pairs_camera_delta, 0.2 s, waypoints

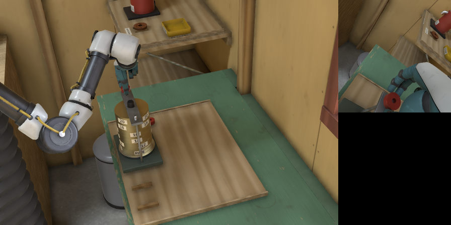R -146 -83 1449, 8 81 59, -24 -56 80, 29, tips 15 25 125, 24 68 125, 6 69 126, -10 40 64, -22 39 58. Base. Camera 1820, -7 -80 -60

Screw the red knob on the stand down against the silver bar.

position x=+1 y=-1 z=+1 rotation rx=-0.9 ry=-18.5 rz=-12.8 grip=-19 thumb thumb_x=+0 thumb_y=+6 thumb_z=+0 index index_x=-1 index_y=-5 index_z=+0 middle middle_x=+1 middle_y=-6 middle_z=+0 ring ring_x=+0 ring_y=+0 ring_z=+2 little little_x=+0 little_y=+0 little_z=+2 | base forward=+0 left=+0 turn_left=+0.0
